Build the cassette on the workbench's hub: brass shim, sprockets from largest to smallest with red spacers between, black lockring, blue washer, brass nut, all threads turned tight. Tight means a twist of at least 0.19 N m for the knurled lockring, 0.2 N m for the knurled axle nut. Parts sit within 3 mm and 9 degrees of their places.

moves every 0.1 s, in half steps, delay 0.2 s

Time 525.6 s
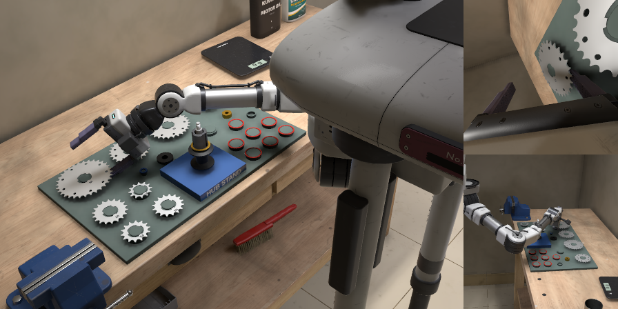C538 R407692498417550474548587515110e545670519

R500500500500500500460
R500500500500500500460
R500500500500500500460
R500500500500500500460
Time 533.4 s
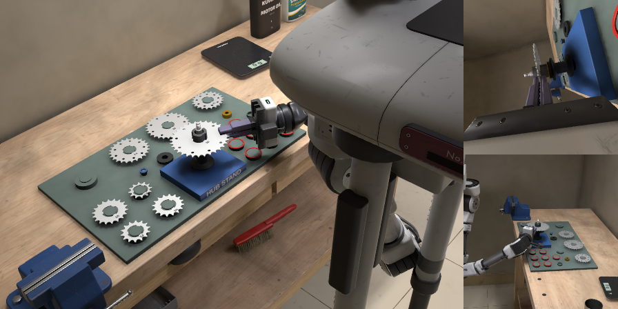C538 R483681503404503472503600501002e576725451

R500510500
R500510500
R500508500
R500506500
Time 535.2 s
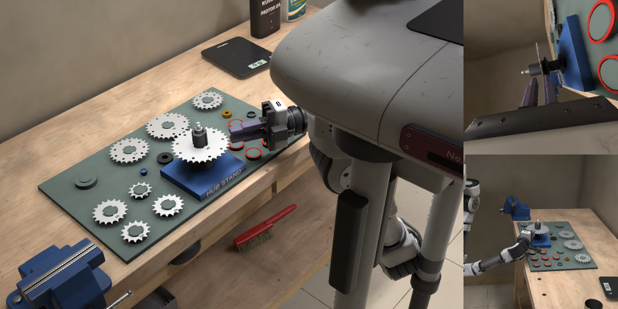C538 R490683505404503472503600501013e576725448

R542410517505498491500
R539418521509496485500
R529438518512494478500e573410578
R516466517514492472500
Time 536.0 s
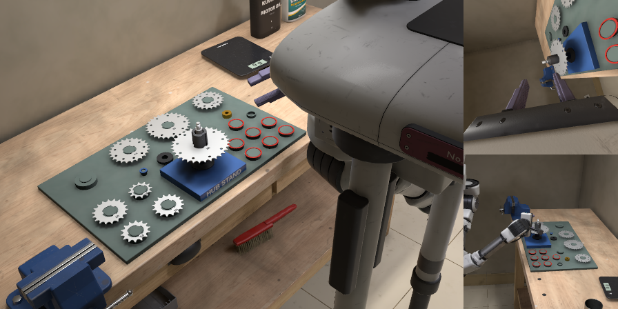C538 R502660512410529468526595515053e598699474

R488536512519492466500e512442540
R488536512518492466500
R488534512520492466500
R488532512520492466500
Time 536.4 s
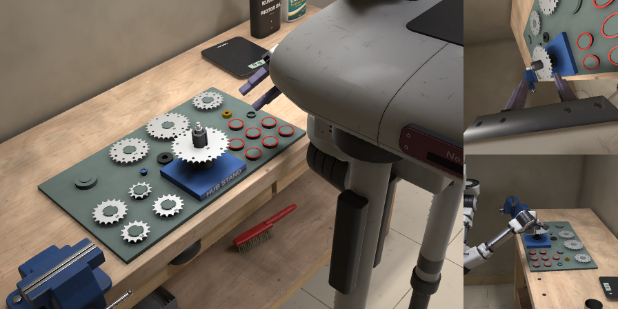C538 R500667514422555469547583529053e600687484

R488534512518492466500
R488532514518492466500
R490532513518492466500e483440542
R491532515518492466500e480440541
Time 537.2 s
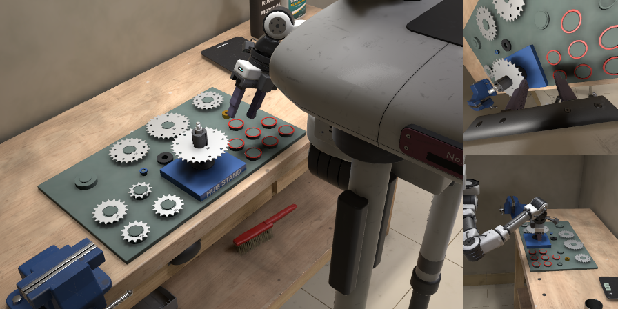C538 R495681520464591482574540554053e594663503

R491528515519492468500
R492532512516492472500
R495542509512494478500e471478519
R496544506507496486500
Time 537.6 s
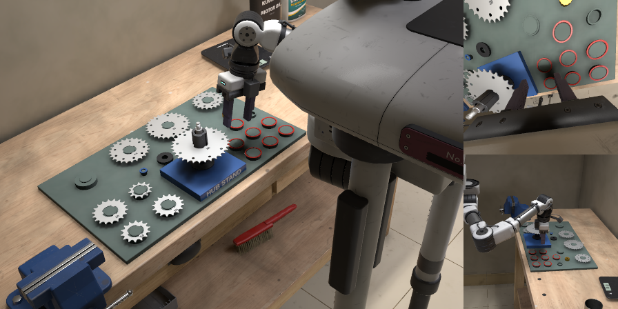C538 R493687523488599494577513563053e585653511

R499534503504498494500
R498522501502500499500
R500512500
R500506500
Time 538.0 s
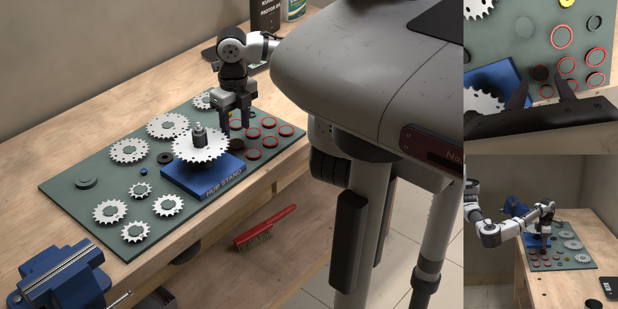C538 R492695525500600499576500566053e580651513

hold
hold
hold
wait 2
R499518498
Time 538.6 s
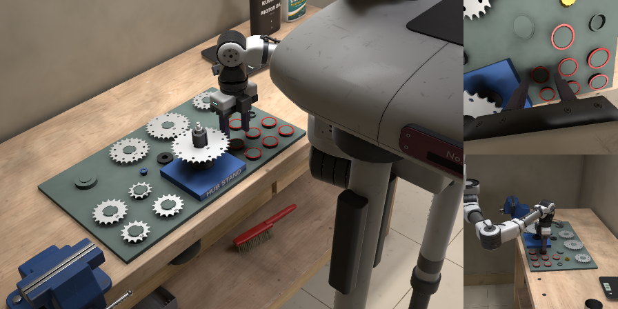C538 R492697525500600500576500565053e580652513

R499534498
R500534500
R500526500
R500516500
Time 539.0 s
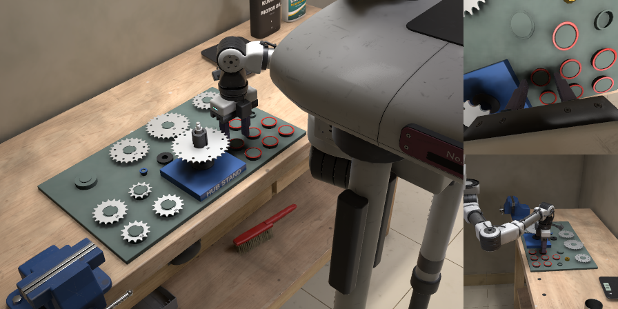C538 R492702525500600500576500565053e580654513

R500508500
hold
hold
R500500500500500500470
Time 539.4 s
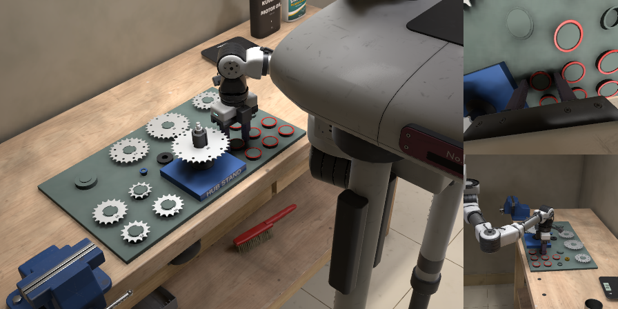C538 R492705525500600500576500565053e580656512

hold
hold
hold
hold
hold
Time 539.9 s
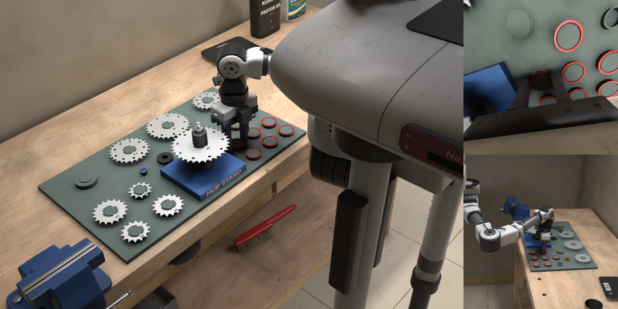C538 R492705525500600500576500565041e580656512

R500496500
R500480500
R500458500e500470504
R499430498e499448507
R498408496e497418508
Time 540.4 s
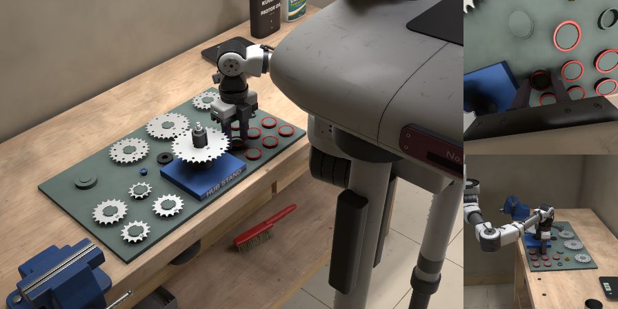C538 R492702525500600500576500565041e580656513

R495396493
R488396488e486406502
R477408471e480404500
R464420454e465422504
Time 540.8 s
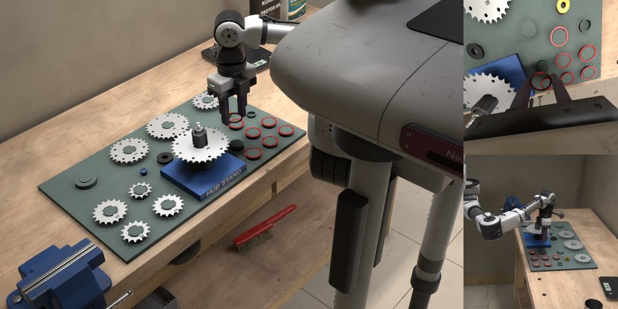C538 R491682524500600500576500565041e580641514

R449442435e446450511
R441466425e442466516
R441488427e437476515
R449504435
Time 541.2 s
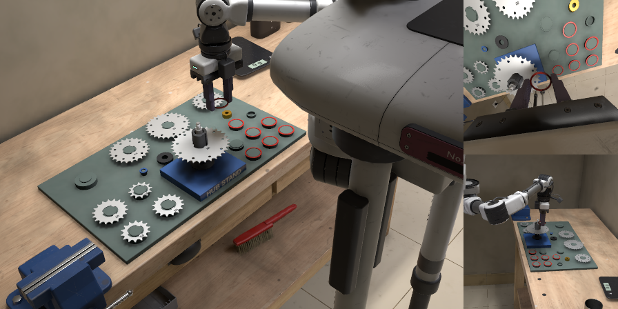C538 R482667513500600500576500565041e573625515

R466522454
R481536475
R494534492
R499522498
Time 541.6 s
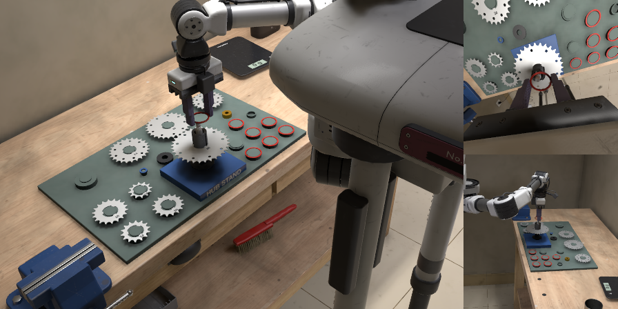C538 R473669501500600500576500565041e561622518

R501512502
R500508500
R500504500
hold
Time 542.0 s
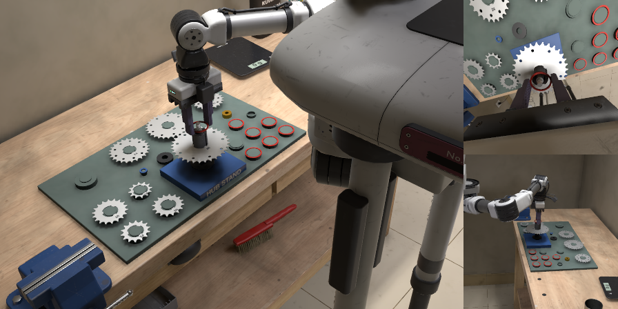C538 R472674501500600500576500565041e560625519

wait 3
R500502500
R497506499
R497508499
R497508499
R500508500
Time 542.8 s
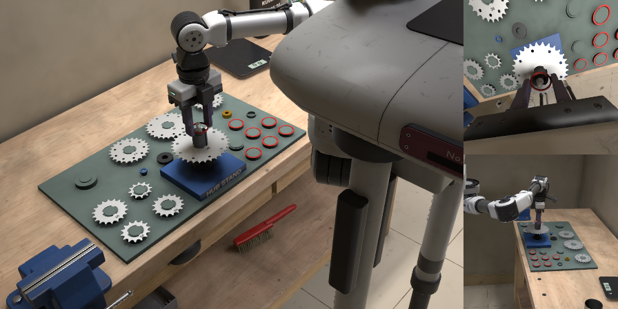C538 R472674500500600500576500565041e560625519

R500506500
R500506500
R500506500
R500506500
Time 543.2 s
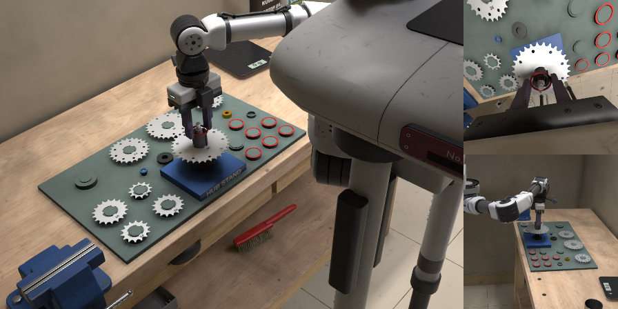C538 R472676500500600500576500565041e560626519

R500508500
R500510500
R500510500e502498499
R500510500
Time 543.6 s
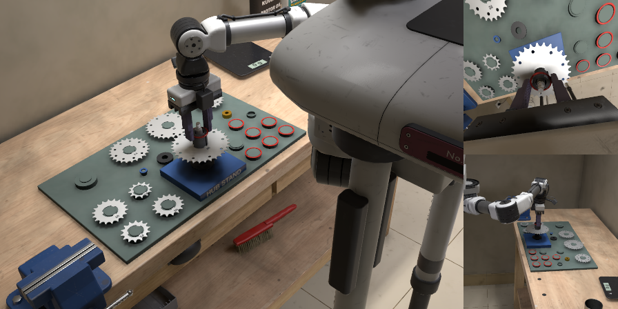C538 R472678500500600500576500565041e560627519

R500510500
R500510500
R500510500
R500510500
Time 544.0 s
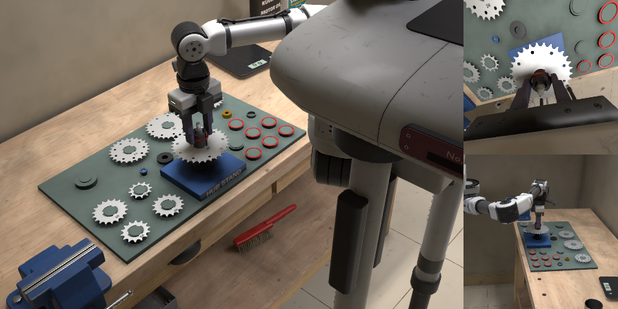C538 R472680500500600500576500565041e560627519

R500510500
R500510500
R500512500
R500510500
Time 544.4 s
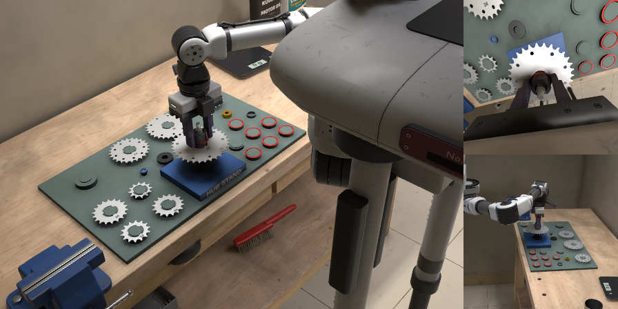C538 R472682500500600500576500565041e560628519

hold
hold
hold
R500500500500500500510
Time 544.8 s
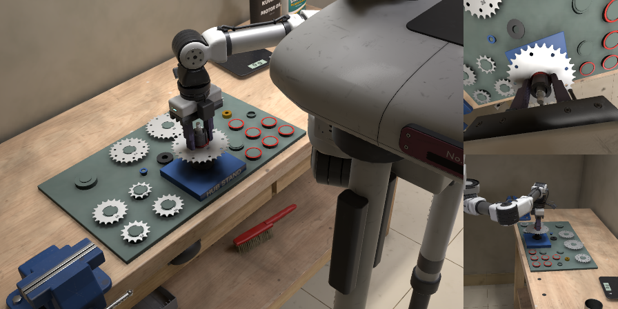C538 R472684500500600500576500565041e560629520

hold
hold
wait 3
R500488500
R500466500
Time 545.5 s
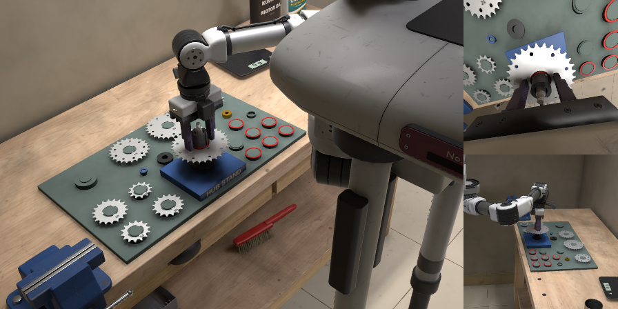C538 R472684500500600500576500565051e560629520

R501442502
R501424502e499460492
R499430507497502503500e502464490
R494456516495504509500e514496496
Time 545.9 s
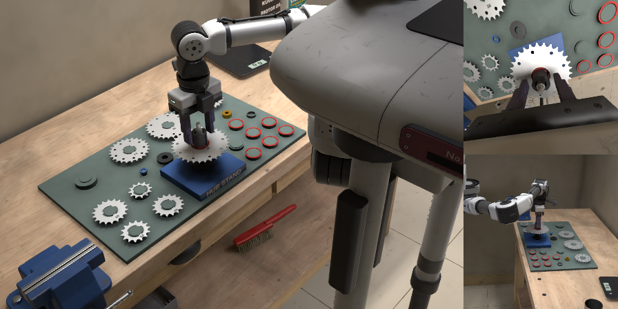C538 R472677500499600500576500565051e560627519

R489486531490508517540e523526499
R482506546486510523540
R480514556484512528540
R479516559483512531540
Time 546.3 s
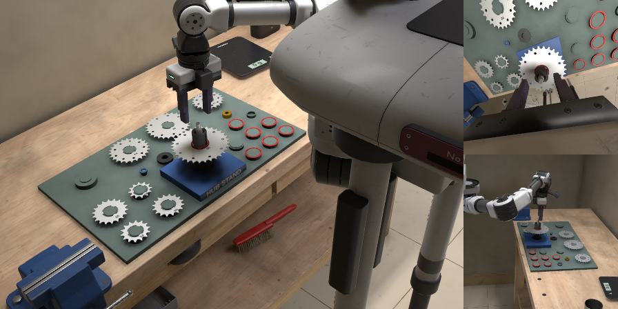C538 R471667504493600496577508563051e563625518

R481516558482512534540
R481516558483512533540e534568492
R480514560483514531528
R480514560483514531500
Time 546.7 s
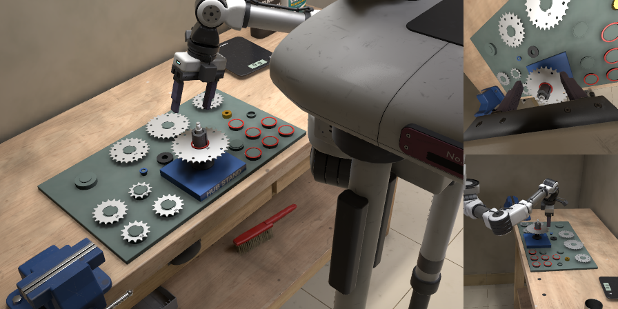C538 R467670516470594485578533553082e570639518

R480514560483512531500
R481514560483512531500
R481514560483514531500
R481512560483514533500e500564485
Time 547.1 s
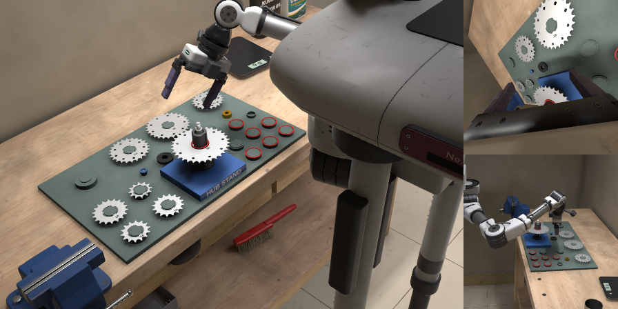C538 R462673529448582477572556541110e574654516

R481512560483514533500e495558487
R481512560483514531500
R485520552485510526500
R487534538489508520500
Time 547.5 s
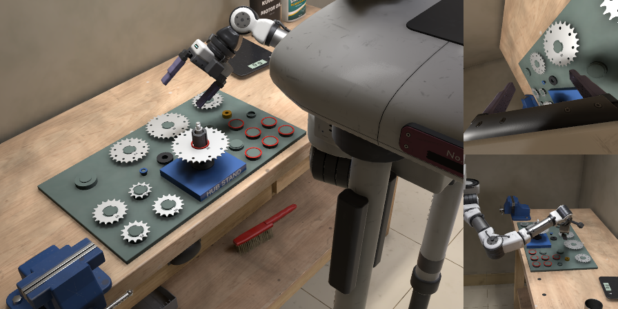C538 R459676541428564474559576526110e574668513

R494538522494506511500
R498530510
R499518503
R500512500500500500500
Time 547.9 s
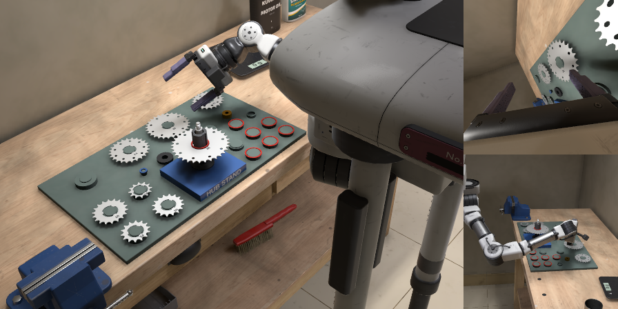C538 R456682550418550473548586515110e571679510

hold
R500502500
hold
hold
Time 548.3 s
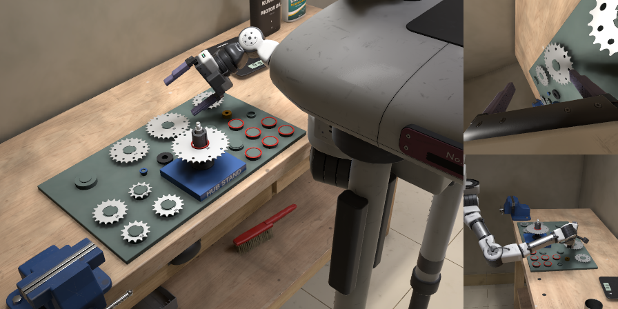C538 R456685550418550473548587515110e570680509

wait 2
R502518499e505504496
R499534498
R497536497
R490524496
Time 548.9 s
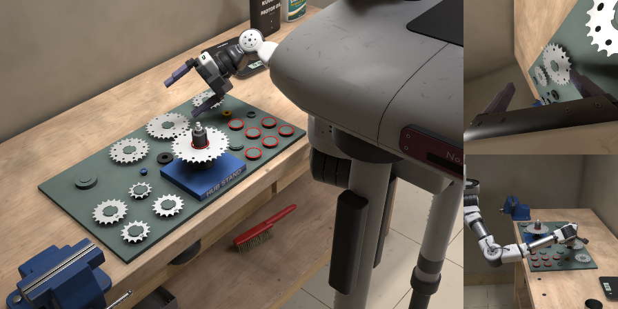C538 R456687550418550473548586515110e571681509

R482514492
R475504491
R475500493
R480500493
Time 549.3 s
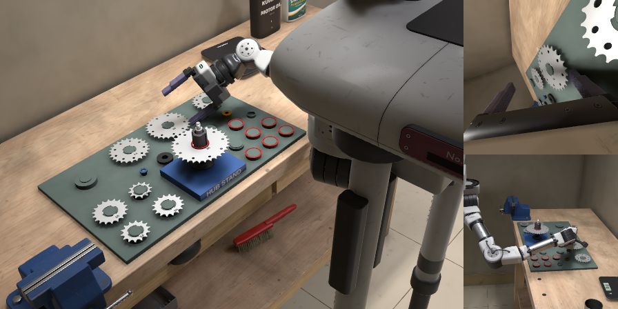C538 R454692549418550474548587515110e569684508

R487500495
R491500495501500502460
R496500500499500503460
R497500499499500503460
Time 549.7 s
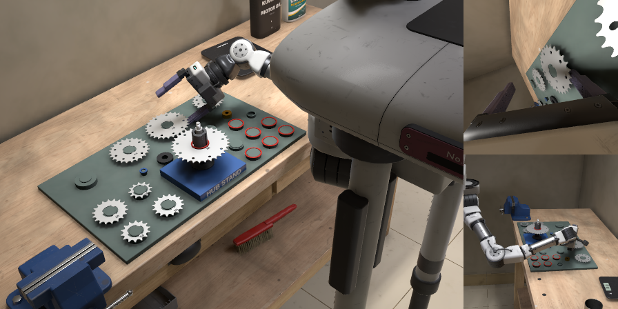C538 R450692548418551474548586515110e567683509

hold
R500500500500500500460
R501500502500500500460
R500500500500500500460
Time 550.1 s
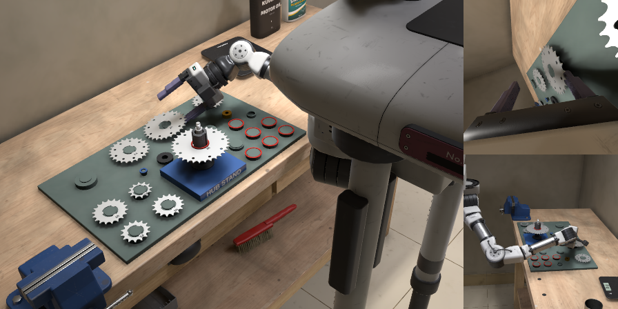C538 R450692548417550473547587515083e567684509

R500500500500500500460
R500500500500500500460
R500500500500500500466
hold
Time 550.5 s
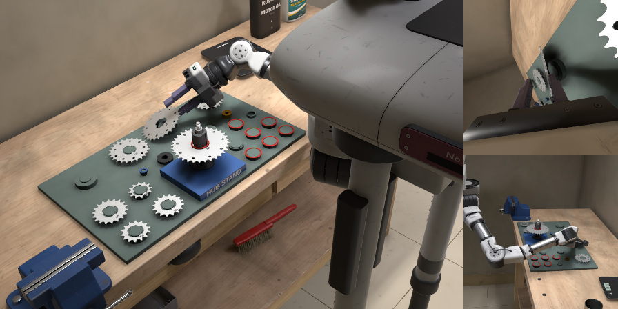C538 R450692548418550473548587515027e567684509

hold
R500498500
R500488500499500507500
R499476498495500515500
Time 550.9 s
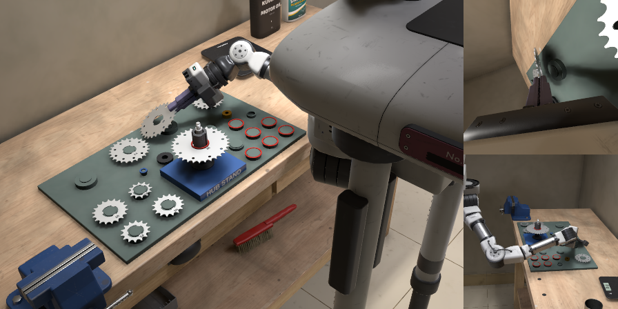C538 R450692548418550473548587515002e567684509

R501464497493500520500e505518487
R507454491491500525500e510522483
R523446473492500523500
R540442455494500518500
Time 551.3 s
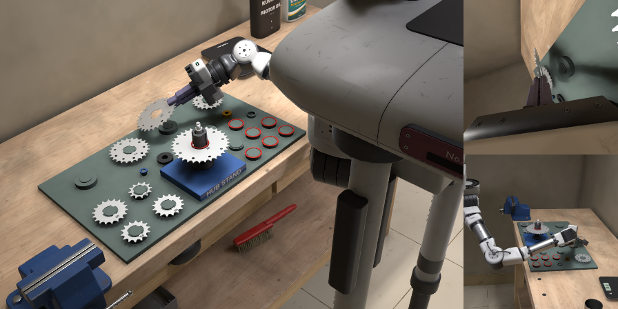C538 R450686547413540472538592512001e567686508

R551438444495500515500
R555436438494500516500e547526457
R557434435494500516500e547524457
R557432435495498515500e543522456
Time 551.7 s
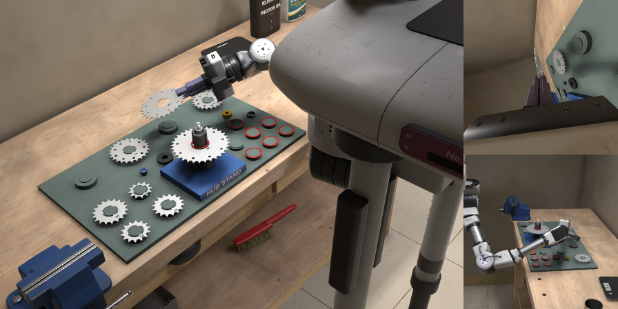C538 R458674537408527471525596508001e574692501

R557432435495498515500e535524455
R557434435495498515500e533524454
R559440432494498518500e531528448
R556450431494498518500
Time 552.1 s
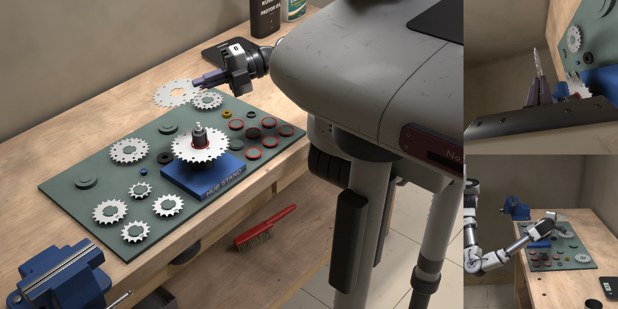C538 R470660524406515470515599505001e583697492

R547478435495500515500
R532514441496500510500
R513554453497498508500e483566418
R501580467498498505500e470568417
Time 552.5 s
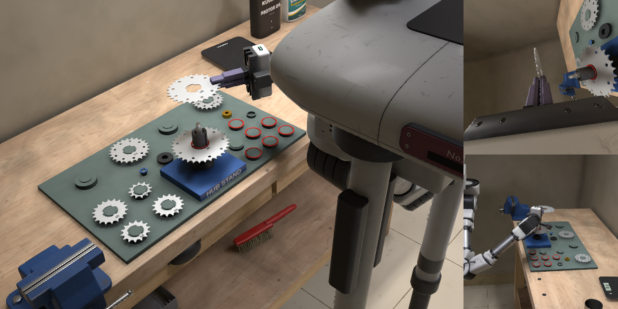C538 R481653510405504470504600502001e588704479

R496580480e468556429
R496564491499498503500e475536450
R497544499
R498526501
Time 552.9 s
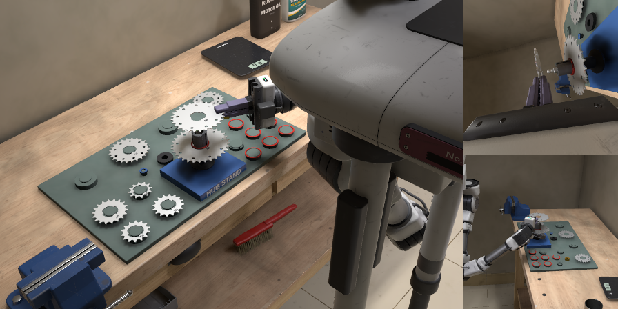C538 R481668503405500470500600500001e583717462

R500514500
hold
R500502500
hold
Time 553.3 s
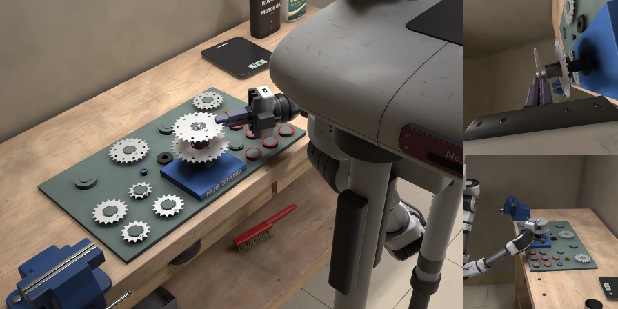C538 R481673503405500469500600500001e580720458

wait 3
R500502500497502497500
R500508500492506490500
R500510500488508488500
R500510500489504489500
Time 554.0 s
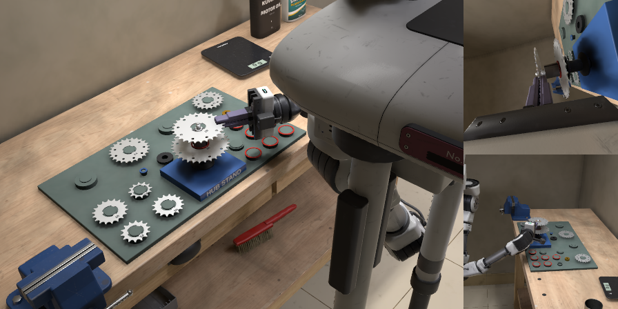C538 R481673503405500469501600499001e581720458

R500508500493500494500
R503504497
hold
R502502499
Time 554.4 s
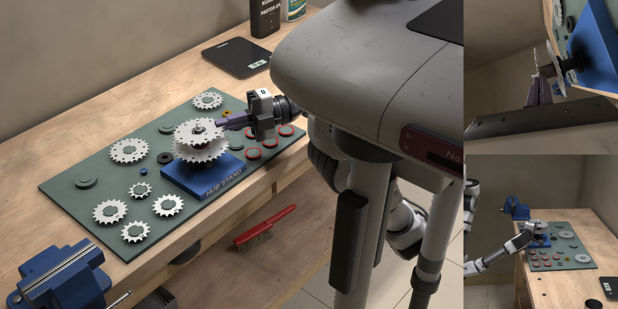C538 R481676503404506472508599492001e583719457

R500504500502500504500
R500504500504500505500
R500506500508500508500
R500508500510500509500
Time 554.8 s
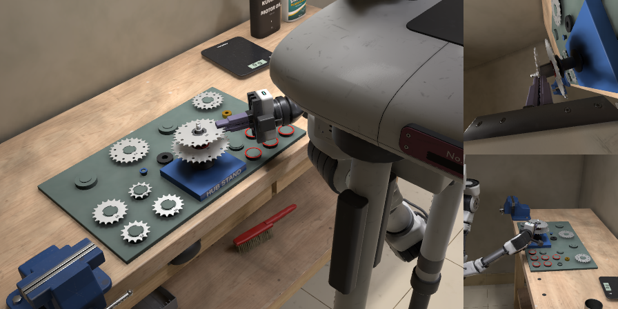C538 R482676503404505472507599492001e582720456

R498508501511500506500
R498506501509500501500
R501506502506500498500
R501508502
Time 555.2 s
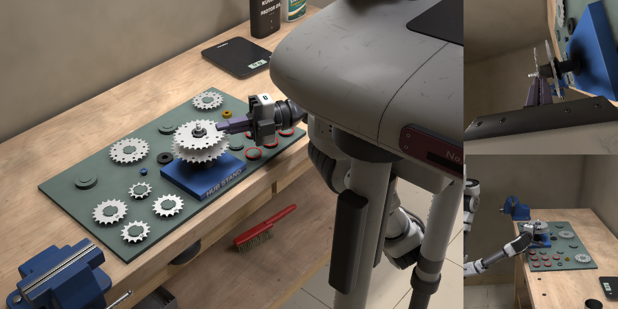C538 R481678503404502472503600500001e580722454

R498510501
R500510500
R501508502
hold
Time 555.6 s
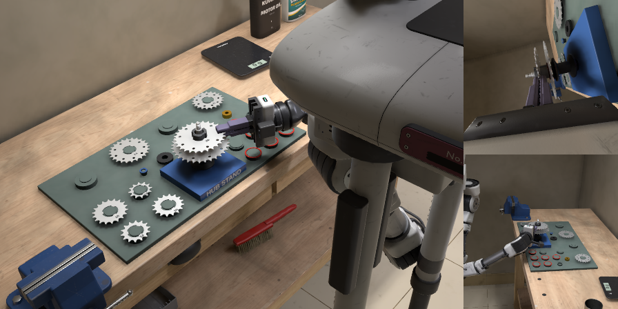C538 R481679503404504472504600501001e580722453

hold
hold
R500500500500502500511
hold
hold
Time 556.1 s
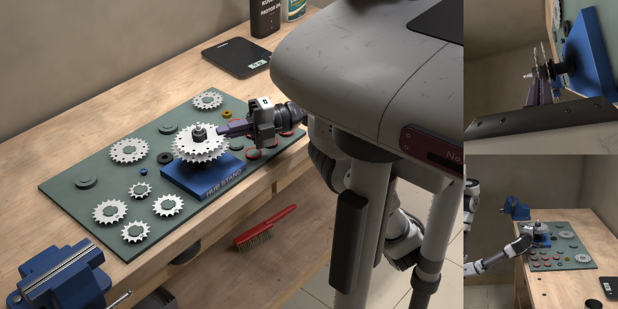C538 R482680503404504472504600501001e579722453

hold
hold
hold
R508500503
R525498507
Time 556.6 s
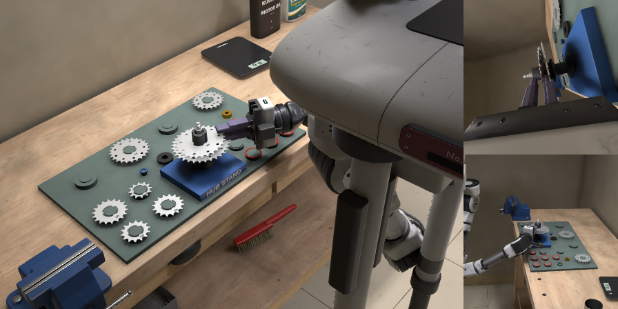C538 R482681503404504473504600501013e579723452

R538496513e492506492
R543494515e488508492
R538480513
R526454511503498497500
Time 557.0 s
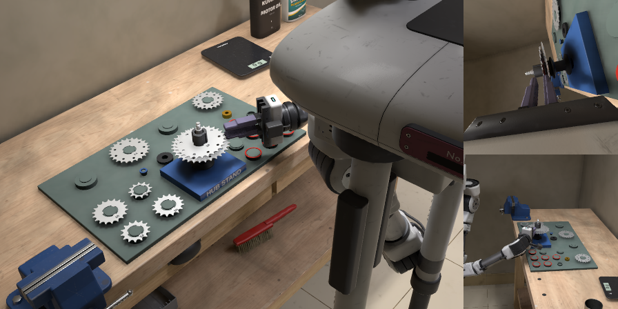C538 R487680505404504473504600501012e579723451

R508430510506496489540
R488416512510494478500
R473414513514494472500e563386632
R469420515516492472500e547372630
